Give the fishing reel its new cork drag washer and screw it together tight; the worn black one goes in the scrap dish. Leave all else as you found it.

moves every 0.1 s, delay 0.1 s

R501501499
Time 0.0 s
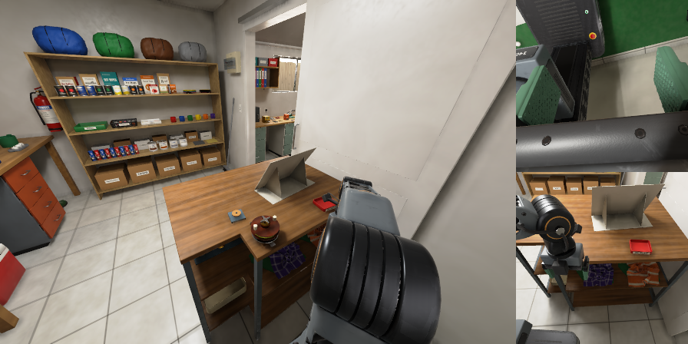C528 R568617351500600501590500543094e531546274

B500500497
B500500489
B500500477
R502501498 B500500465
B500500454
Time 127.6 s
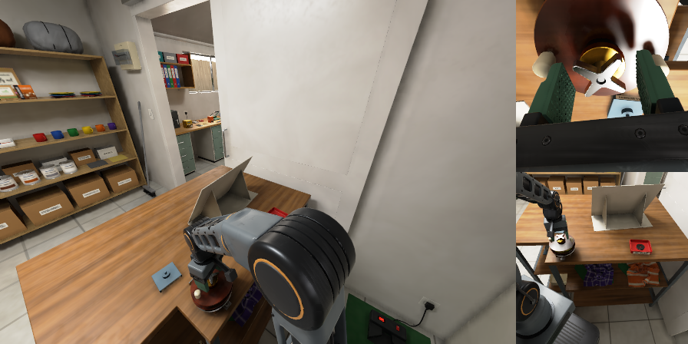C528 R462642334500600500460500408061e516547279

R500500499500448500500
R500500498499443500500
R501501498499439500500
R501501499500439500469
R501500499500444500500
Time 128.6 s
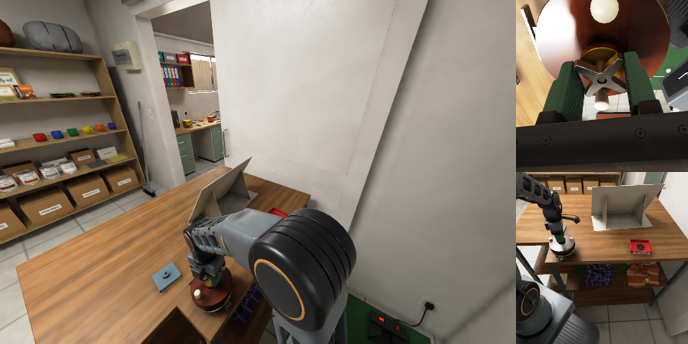C528 R462642334500600501592500461041e516547279

hold
R500500499500503500500
R500500499500517500500
R500500499500531500500
R500500499500539500500
R500500499500538500500
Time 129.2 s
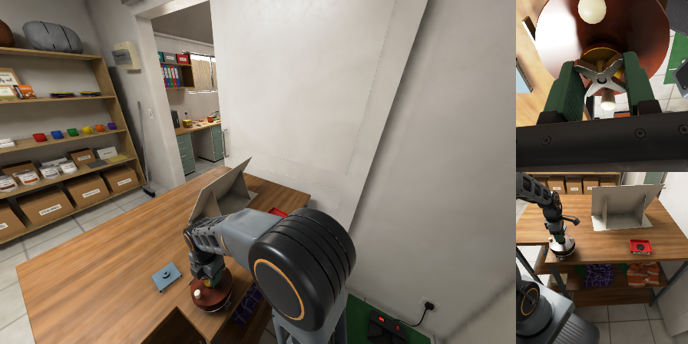C528 R462642334500600501581500441040e516547279

R500500499500525500500
hold
hold
hold
R500500499500512500500
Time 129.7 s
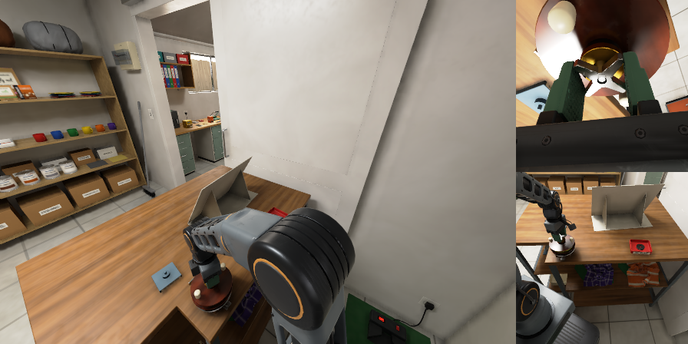C528 R462642334501600500555500416040e515547279

R500500499501523500500
R500500499501528500500
R500500498501529500500
R500500498501529500500
R500500498501527500500
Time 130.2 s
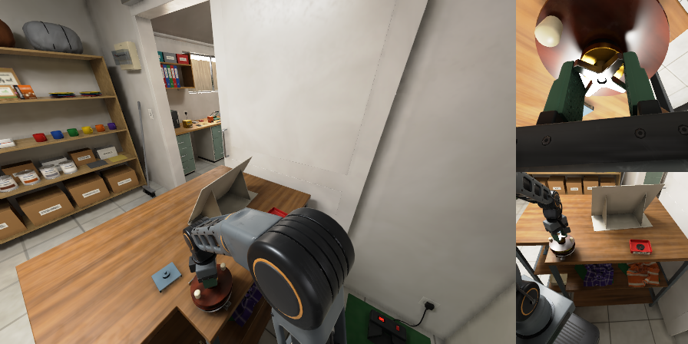C528 R462642334501600500517500401040e515547279

R500500499500519500500
hold
hold
R501500498500502500524
hold
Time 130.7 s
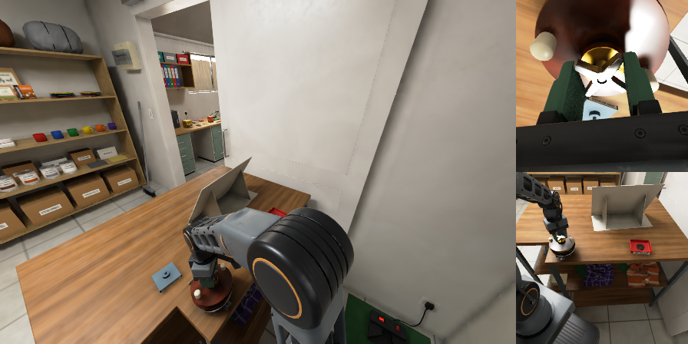C528 R462642334501600500497500400040e515547279

hold
hold
R500501499
hold
R501499499
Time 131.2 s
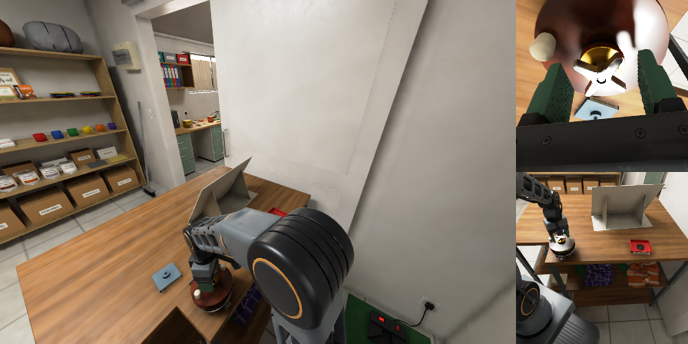C528 R462642334501600500496500400064e515547279

R501491499
R502483499
R507479499501502500500
R514479501501504500500
R524477504500508500500
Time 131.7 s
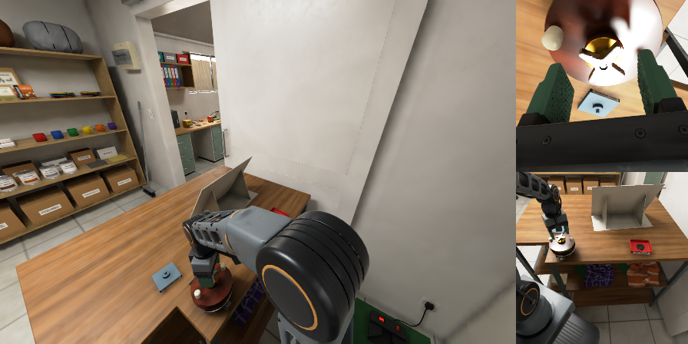C528 R464635335501600500494500400064e518546277

R532475505500510500500
R538475505500511500500
R539477504500511500500
R536482502500510500500
R531486501500508499500
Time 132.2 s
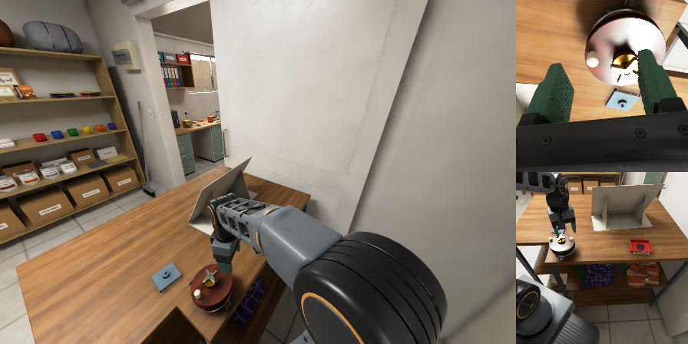C528 R481622338500600500476500403064e527545268

R522492500500506499500
R515497499500504499500
R508500499500502500500
hold
hold
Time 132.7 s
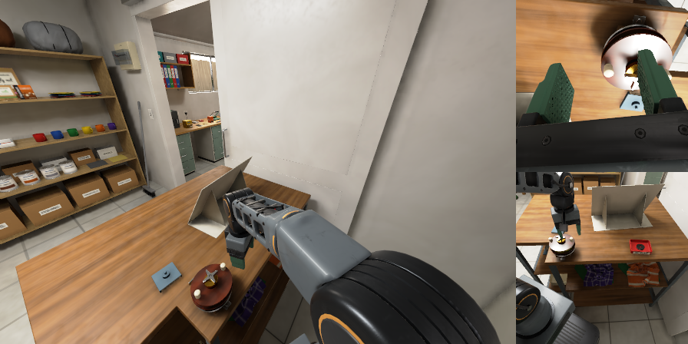C528 R490619338500600500469500405064e530546262

hold
hold
hold
hold
hold
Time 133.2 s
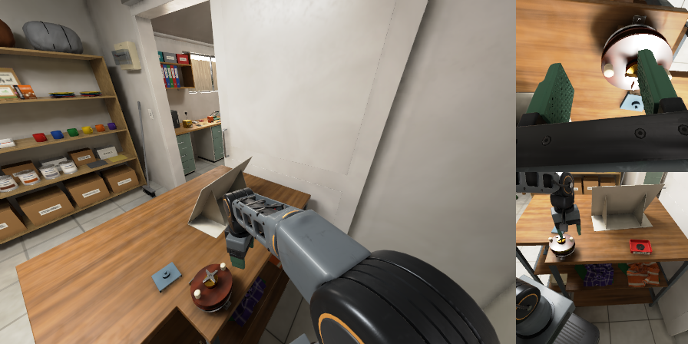C528 R490619338500600500469500405064e530546262

hold
hold
hold
hold
hold
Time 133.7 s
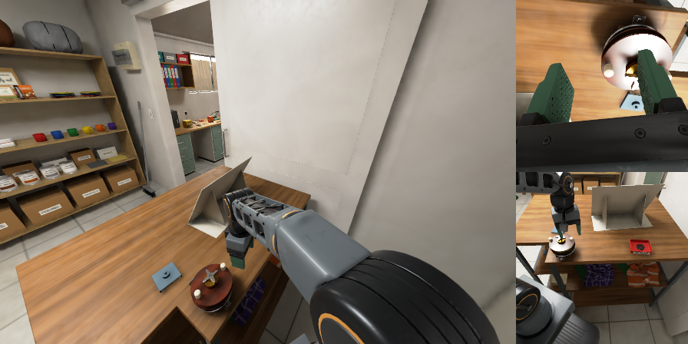C528 R490619338500600500469500405064e530546262

done
